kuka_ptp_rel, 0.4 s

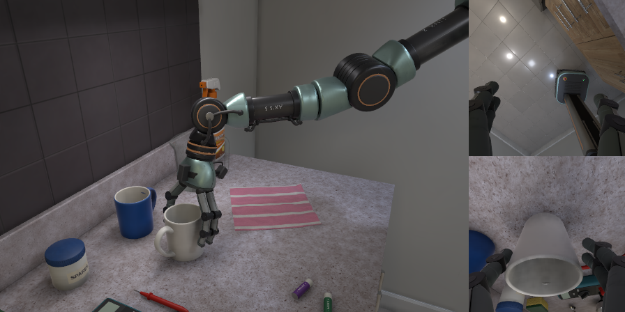R joints 50 13 35 -159 72 47, 704 -332 64, 28 16 -95, -50 87 0, 97, tips 0 -57 147, 12 57 147, -12 58 148. L joints -19 136 122 -58 50 -62, 411 361 303, 0 0 -100, 0 -100 0, 126, tips 0 75 145, 12 -74 147, -12 -74 147. Torso joints 884. Camera 814 288 495, -30 -86 -40, -94 33 0

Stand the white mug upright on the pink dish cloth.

R: PTP_REL {A1 0.06, A2 0.01, A3 -0.29, A4 0.03, A5 -0.20, A6 -0.10}
R: GRIP(97.1)
R: SET_thumb({thumb_x 0.0, thumb_y 5.5, thumb_z -0.4})
R: SET_index({index_x 0.0, index_y -5.6, index_z 0.4})
R: SET_middle({middle_x 0.0, middle_y -5.0, middle_z -0.1})
